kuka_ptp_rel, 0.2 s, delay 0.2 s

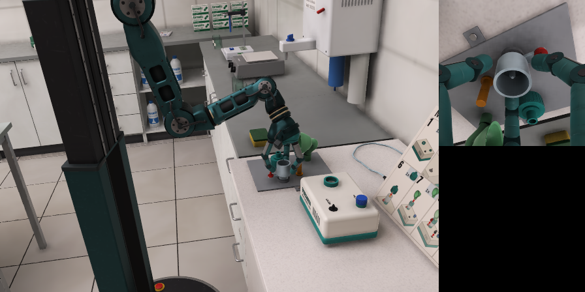R joints -13 7 105 -32 -86 -131, 457 25 58, 0 0 -100, -75 67 0, 51, tips 0 -34 152, 29 17 153, -29 17 153. Torso joints 834. Base. Camera 418 -1030 682, -13 88 -46, 99 11 -7

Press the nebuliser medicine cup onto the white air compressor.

GRIP(36.4)
SET_thumb({thumb_x 0.0, thumb_y 2.6, thumb_z 0.0})
SET_index({index_x -2.6, index_y -1.5, index_z 0.0})
SET_middle({middle_x 3.1, middle_y -1.8, middle_z 0.0})
